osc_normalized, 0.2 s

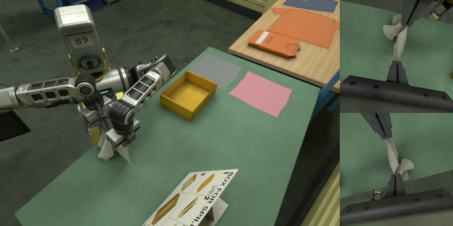R 343 -12 985, 15 7 -99, 45 -89 0, 3. L 441 37 986, -16 -8 -98, -45 89 0, 3. Base. Camera 868 27 1622, -59 27 -76, 40 92 2

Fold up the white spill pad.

[0.006, 0.076, -0.099, -0.012, -0.013, -0.001, 0.91, 0.002, 0.082, -0.099, -0.057, -0.037, 0.013, 0.90, 0.000, 0.000, 0.000]
